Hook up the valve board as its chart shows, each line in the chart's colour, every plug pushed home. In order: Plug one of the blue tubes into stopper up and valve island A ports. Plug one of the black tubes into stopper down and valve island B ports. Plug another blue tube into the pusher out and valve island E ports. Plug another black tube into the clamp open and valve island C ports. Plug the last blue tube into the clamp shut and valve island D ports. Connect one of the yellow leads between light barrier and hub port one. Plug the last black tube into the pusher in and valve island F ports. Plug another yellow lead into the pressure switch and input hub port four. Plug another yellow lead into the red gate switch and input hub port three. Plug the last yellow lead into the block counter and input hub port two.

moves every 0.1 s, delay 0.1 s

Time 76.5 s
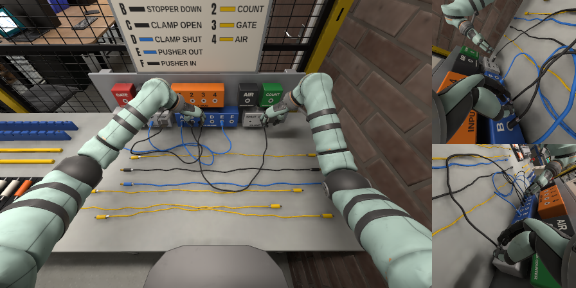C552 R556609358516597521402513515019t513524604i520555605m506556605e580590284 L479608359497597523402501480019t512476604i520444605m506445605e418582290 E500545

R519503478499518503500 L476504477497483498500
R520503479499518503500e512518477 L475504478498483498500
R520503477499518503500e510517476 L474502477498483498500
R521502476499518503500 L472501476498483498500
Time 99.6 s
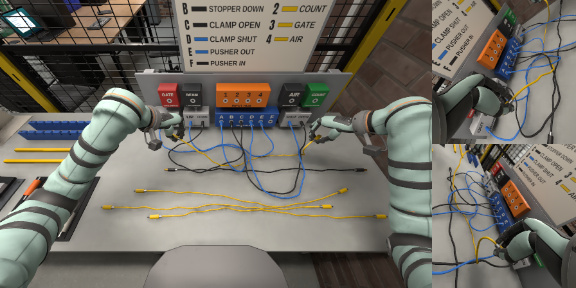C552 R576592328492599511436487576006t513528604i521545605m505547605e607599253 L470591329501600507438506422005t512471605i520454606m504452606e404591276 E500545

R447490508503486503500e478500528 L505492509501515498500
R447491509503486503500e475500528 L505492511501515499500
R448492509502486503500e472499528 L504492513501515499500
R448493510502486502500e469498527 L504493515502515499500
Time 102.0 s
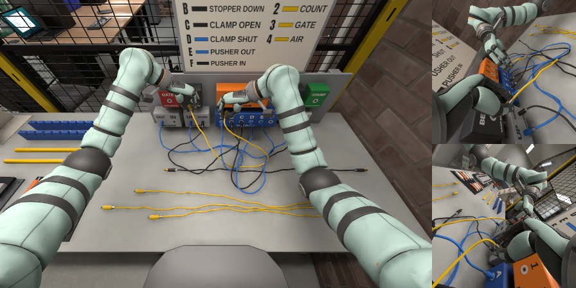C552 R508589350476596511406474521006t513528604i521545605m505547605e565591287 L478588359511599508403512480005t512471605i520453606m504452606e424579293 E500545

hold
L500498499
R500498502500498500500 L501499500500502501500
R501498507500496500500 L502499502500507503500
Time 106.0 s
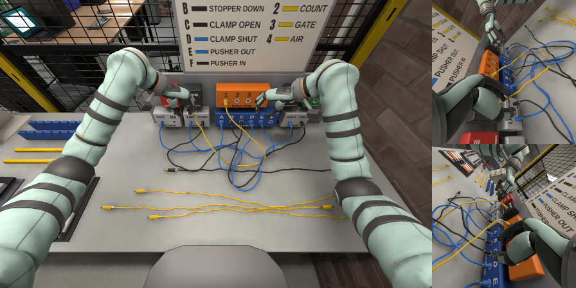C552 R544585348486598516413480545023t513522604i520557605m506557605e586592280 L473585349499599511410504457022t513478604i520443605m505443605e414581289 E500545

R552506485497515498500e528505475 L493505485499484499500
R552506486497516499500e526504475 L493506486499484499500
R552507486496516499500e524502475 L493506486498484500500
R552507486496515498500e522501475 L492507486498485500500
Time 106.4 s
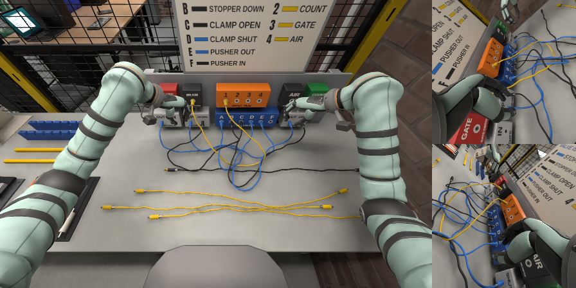C552 R566589342491599515426483566023t513522604i520557605m506557605e599594269 L470588343497600509424504436022t513478604i520443605m505443605e409585284 E500545

R551507486497515498500e519501476 L492507486499485500500
R550508486497516498500e516502476 L492508486499484500500
R550509486497516498500e514501477 L492509486499483500500
R550510486497516498500e511502478 L493510486499483500500
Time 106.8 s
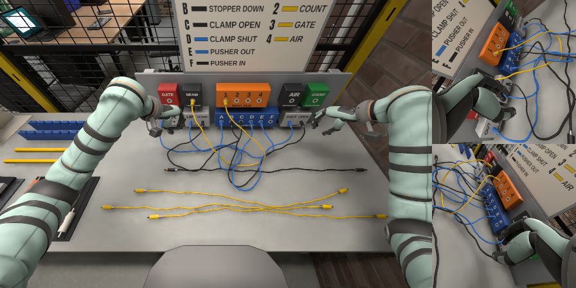C552 R589593336496599511444488582023t513522604i520557605m506557605e607595257 L466592337495600507442503419022t513478604i520443605m505443605e405588279 E500545

R550512485497517498500e509503479 L493512485499484500500
R548515485497517498500e506504480 L492514485499483500500
R547517485496517498500e503504482 L492518485499482500500
R545520485496518497500e501505484 L493520485499482499500
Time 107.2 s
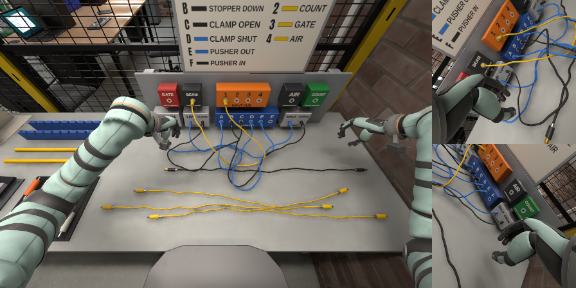C552 R611599330500600507466493594023t513522604i520557605m506557605e612597247 L463599331494600504465502406022t513478604i520443605m505443605e402591275 E500545

R543523485497518497500e498507485 L494522485498482499500
R538523486497516498500e496508488 L494523487498484500500
R531522488497514498500 L495522489499486500500
R522521492498511498500 L496521491500489500500
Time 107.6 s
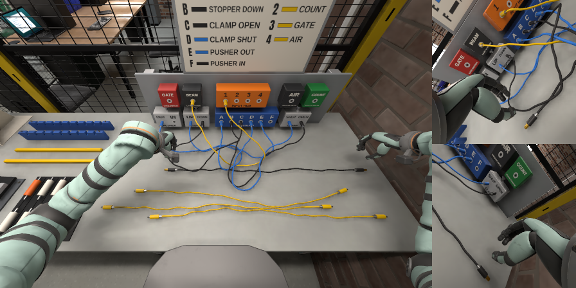C552 R630609324503600502491499600023t513522604i520557605m506557605e611599240 L461609325495600501491500400022t513478604i520443605m505443605e403598268 E500545

R514517494499507499500 L497517493500493500500
R506509496499504499500 L498510496
R501502499 L499502499500499501500
hold
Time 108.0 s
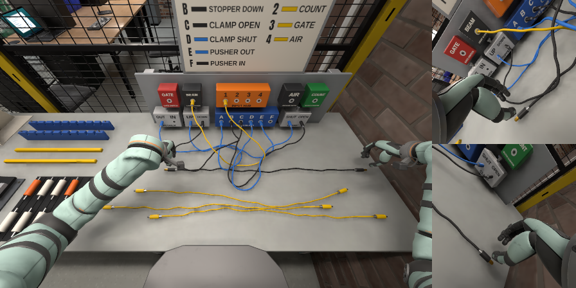C552 R635616322505600499500501600023t513522604i520557605m506557605e610602238 L460616323495600500500500400022t513478604i520443605m505443605e404602264 E500545

L499498499
hold
hold
R498498499
L498499499
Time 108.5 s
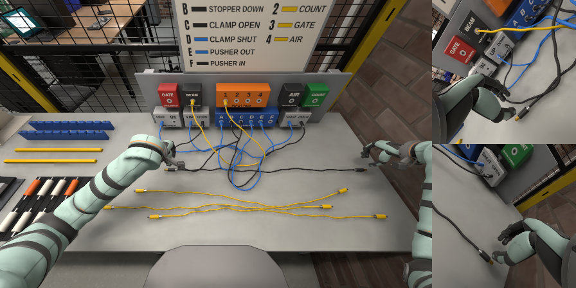C552 R635616322505600499500501600023t513522604i520557605m506557605e610602238 L460616323494600500500500400022t513478604i520443605m505443605e404602264 E500545

R498498499
hold
hold
hold
R499506498501499500500 L500506497500499499500
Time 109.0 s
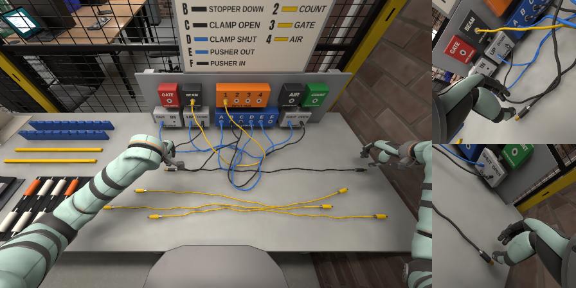C552 R635616322505600499500501600023t513522604i520557605m506557605e610602238 L459616323494600500500500400022t513478604i520443605m505443605e404602263 E500545

R498515497 L501513495500498499500
R498519496500499500500 L501516495500497500500
R499520497500498499500 L501517495500497500500
R499518498 L500517496
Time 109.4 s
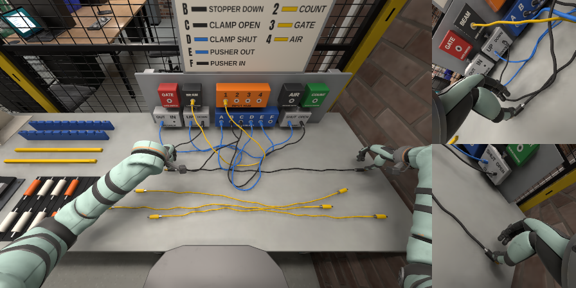C552 R635622321505600500499500600023t513522604i520557605m506557605e607604236 L460621322495600499503500400022t513478604i520443605m505443605e404603261 E500545

R499515498e491507499 L500514497500499499500
R498511498 L500511498
R499506499501500500500 L499508498
R499503499 L499504497
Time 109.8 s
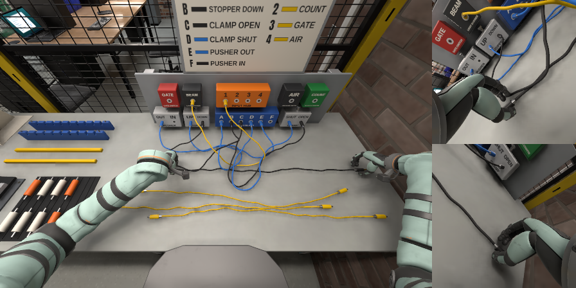C552 R634629321506600500497500600023t513522604i520557605m506557605e604607235 L460628321495600499505499400022t513478604i520443605m505443605e404605258 E500545

R499500499500500500500 L500501495
L500501496
L499502498
L499502499
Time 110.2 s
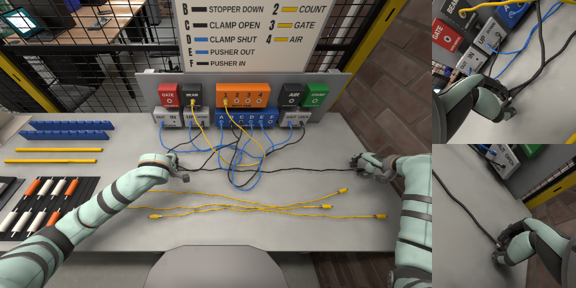C552 R634631321505600501497500600022t512522604i520557605m506557605e604607235 L461630320495600499505499400022t513478604i520443605m505443605e403605257 E500545

L499501499
hold
hold
hold
Rt500502500i500498500m500498500 Lt500499500i500502500m500502500
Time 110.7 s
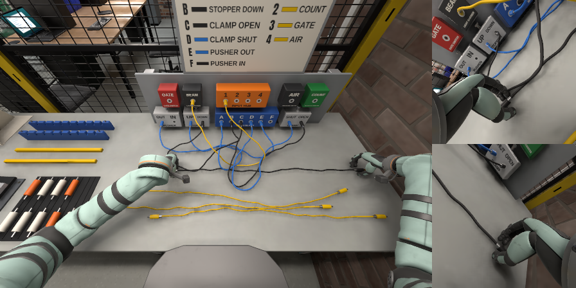C552 R634631321505600501497500600022t512522604i520557605m506557605e604607235 L460630320495600499505499400022t513478604i520443605m505443605e403605256 E500545

Rt500504500i500496500m500496500 Lt500497500i500504500m500504500
Lm500505500
Rt500504500i500495500m500496500 L500500499t500497500i500504500m500505500
Rt500503500i500495500m500496500 Lt500497501i500505500m500505500
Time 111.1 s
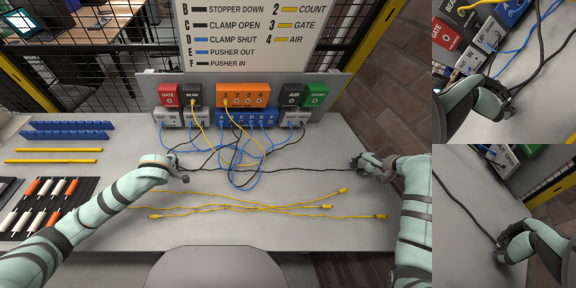C552 R634631321505600501497500600017t513525604i520554605m506554605e604607235 L460630320495600499505499400017t513476604i520445605m505446605e403605256 E500545

Rt500503500i500495500m500496500 Lm500505500
Rt500503500i500495500m500496500 L500500499500500500500t500497500i499505500m500505500
Rt500504500i500494500m500495500 Lt500495500i499506500m500505500
Rt500499500i500494500m500501500 Lt500499500m500499500
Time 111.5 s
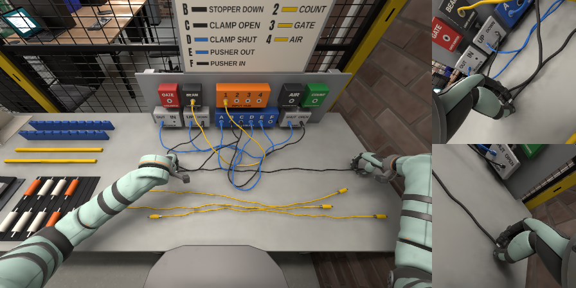C552 R634631321505600501497499600010t513527604i520550606m506550605e604607235 L461630320495600500505500400011t513474605i520449605m506451605e403605256 E500545

Rt500501500i500496500m500499500 Li500506500
Rt501509498i499495498m499495498 Li500507499m500499499
Rt502517495i498492497m499491497 Lt501491498i499504499m499506498
Rt502521492i497490495m499489495 Lt502483495i498506497m499510497
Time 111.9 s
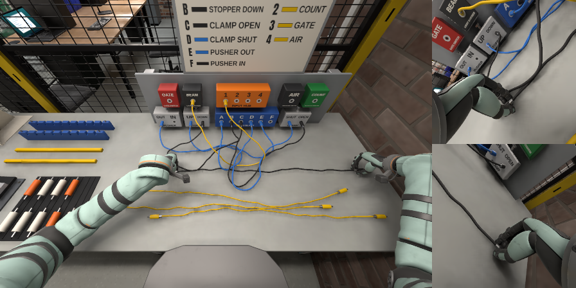C552 R634630321505600501497499600008t513527605i521547606m506550606e604607235 L461630320495600500505500400009t513474605i521453606m506450606e403605257 E500545

R500499499t502521492 Lt502478492i497509495m499512495
R500498499 L499499499
R497492501500498500500i498490496 L500493501500502500500t502479492
R494485504500496500500 L501486504500504500500
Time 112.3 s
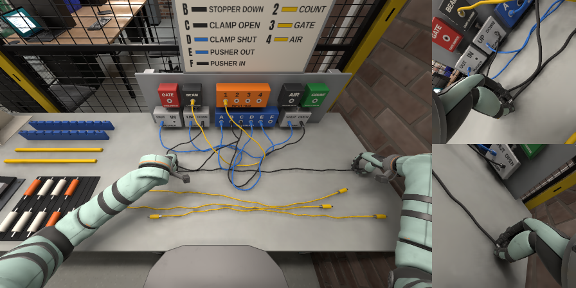C552 R634630321505600500497500600006t513529605i520546605m505549605e604607235 L461630320495600499505500400006t513472605i520454605m505453606e403605256 E500545

R489481510499493499500 L500482510499508501500
R483479516499489499500 L499481516499512501500
R478481519499486499500 L498483521499515501500
R476484520499485499500 L498485523499517501500
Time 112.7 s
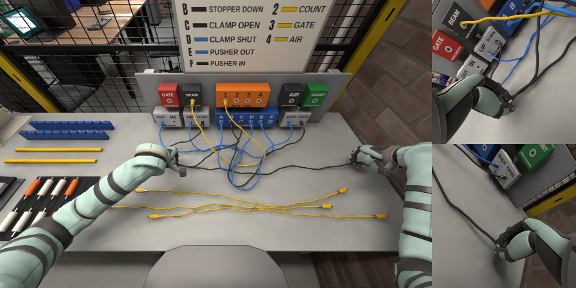C552 R630624325506600500486501599006t512529605i520546606m505549605e607604240 L461624324494600499493499400006t513472605i519454605m505453606e402601262 E500545

R474486520499485499500e499492525 L497487522498518501500
R473487519499485499500e497493525 L497489520498517501500
R471489517498485499500e496493523 L497490518499517500500
R470490515498485499500 L497491516499517500500
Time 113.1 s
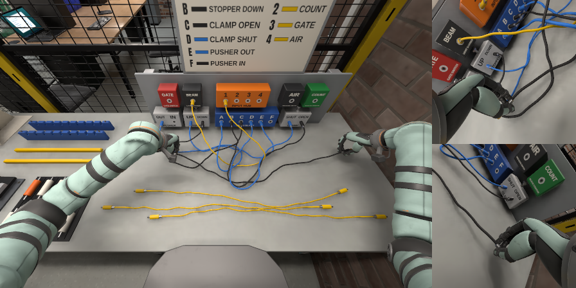C552 R619618334508600500464503593006t513529605i520546606m505549605e607600249 L460619334491600498467495406006t513472605i519454605m505453606e399593269 E500545

R469491513499485499500 L497492514499517501500
R468492512499485499500 L497493513499517501500
R467493510499485499500 L498493512499517501500
R466493509499485500500 L498493511499517501500
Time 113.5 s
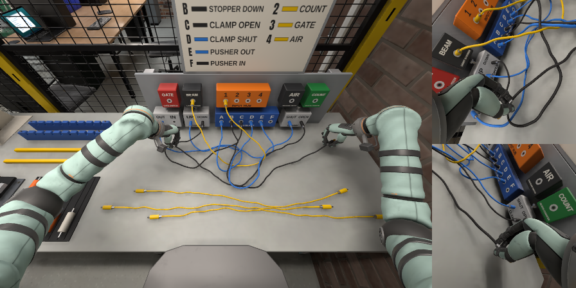C552 R605615341511599499444507582006t513529605i520546606m505549605e605597258 L459616341489599498443492418006t513472605i519454605m505453606e398588274 E500545

R465494509499485500500e488496520 L497494509499518501500
R465494508499485499500e486497521 L497495508499518501500
R465495507498485499500e486496520 L498496508499517501500
R465496506498485499500 L498496507499517501500
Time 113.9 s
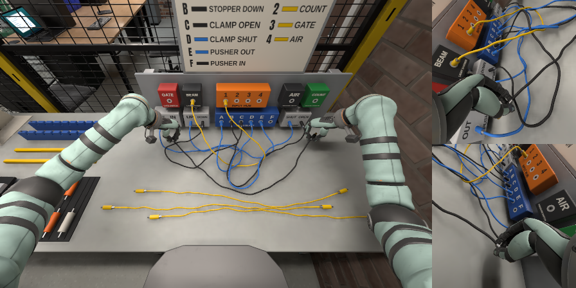C552 R590613345513599500426510567006t513529605i520546606m505549605e601595265 L458614346487599499423490436006t513472605i519454605m505453606e399584278 E500545

R464496506499485499500 L498495506499517501500
R464497506499485499500 L498496506498517501500
R465498506499485500500 L498497507498517501500
R466499506499485500500 L498499507499517501500
